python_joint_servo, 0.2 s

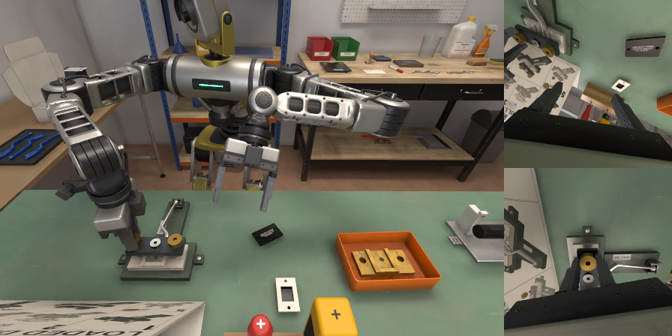R joints 95 13 -94 66 -85 89 120, 534 -51 944, 0 0 -100, -92 -39 0, 28. L joints 89 56 -79 132 -121 83 -87, 451 167 1016, 64 -8 -76, -19 95 -26, 90. Torso joints 380. Base. Camera 811 259 1384, -78 -15 -60, -19 98 0
right.servo_j([1.650, 0.224, -1.640, 1.150, -1.479, 1.555, 2.095])
right.gripper.move(0.028)
left.servo_j([1.555, 0.972, -1.382, 2.309, -2.114, 1.450, -1.513])
left.gripper.move(0.090)
torso.move(0.380)
base.move(0.000, 0.000, 0.000)

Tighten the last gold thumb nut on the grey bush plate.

right.servo_j([1.666, 0.223, -1.678, 1.151, -1.451, 1.530, 2.590])
right.gripper.move(0.000)
left.servo_j([1.549, 0.973, -1.387, 2.310, -2.122, 1.446, -1.511])
torso.move(0.382)
